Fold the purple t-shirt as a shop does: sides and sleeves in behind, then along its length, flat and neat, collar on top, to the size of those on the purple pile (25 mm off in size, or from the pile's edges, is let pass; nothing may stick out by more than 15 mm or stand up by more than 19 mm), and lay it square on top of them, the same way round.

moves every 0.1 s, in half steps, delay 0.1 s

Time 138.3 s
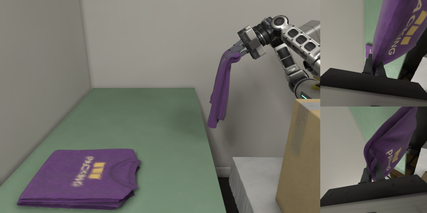C522 R579549536418549471555581482011e661544610 L566549495418557505555581482009e647556444

hold
hold
hold
hold
hold
hold
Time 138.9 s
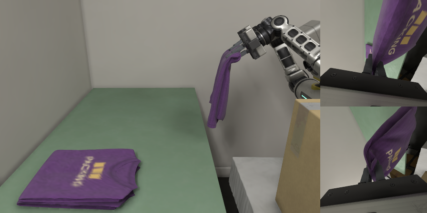C522 R579549536418549471555581482011e661544610 L566549495418557505555581482009e647556444

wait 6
B501500500
B504500500
B512500500
B523500501
B533500501
B542500501
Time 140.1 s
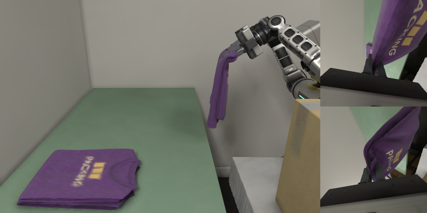C522 R573549536418549471555581482011e652544610 L559549495418557505555581482009e638556444

B550500501
B557500501
B562500501
B565500502
B567500502
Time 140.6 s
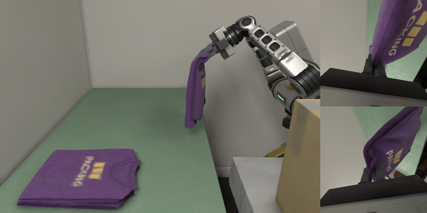C522 R547549538418549471555581482011e628544612 L533549497418557504555581482009e615556446

B568500502
B567500501
B564500501
B560500502
B555500502
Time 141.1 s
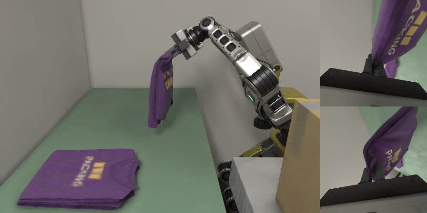C522 R511549539418549470555581482011e592544614 L497549499418557504555581482009e579556448

B548500501
B540500501
B530500501
B520500500
B510500500
